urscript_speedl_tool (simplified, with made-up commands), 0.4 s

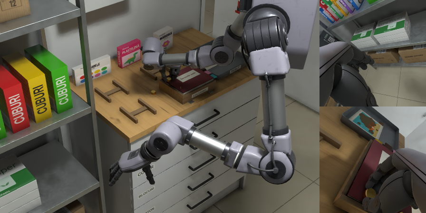R 37 1167 1807, -1 100 0, 81 1 59, 15, tips 15 31 124, 22 60 125, 5 61 125, -12 43 56, -28 40 51. L -85 1060 1062, 0 100 0, 98 0 -22, 96, tips 15 12 123, 26 -105 124, 5 -106 125, -16 -106 122, -40 -102 103. Base. Camera 1239, 0 59 81, 100 0 0

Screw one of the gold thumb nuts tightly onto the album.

right: speedl(in_tool([-0.002, 0.000, -0.006, -0.01, -0.01, 0.66]), a=5)
right: rq_move(211)
right: set_thumb([-0.003, -0.026, 0.007])
right: set_index([0.000, 0.015, 0.003])
right: set_middle([0.000, 0.014, 0.006])
right: set_ring([0.000, 0.000, 0.000])
right: set_little([0.000, 0.000, 0.000])
left: speedl(in_tool([0.000, 0.000, 0.000, 0.00, 0.00, 0.00]), a=5)
left: rq_move(0)
left: set_thumb([0.000, 0.000, 0.000])
left: set_index([0.000, 0.000, 0.000])
left: set_middle([0.000, 0.000, 0.000])
left: set_ring([0.000, 0.000, 0.000])
left: set_little([0.000, 0.000, 0.000])
set_base([0.000, 0.000, 0.000])
